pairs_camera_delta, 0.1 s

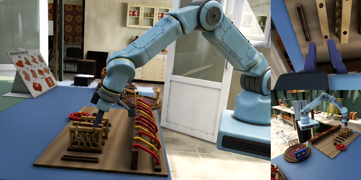R -123 105 754, -41 89 20, 3 -21 98, 22. Base. Camera 393, 7 -97 -21

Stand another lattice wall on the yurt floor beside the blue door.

position x=-2 y=+0 z=+2 rotation rx=-0.1 ry=+0.1 rz=+0.0 | base forward=+0 left=+0 turn_left=+0.0
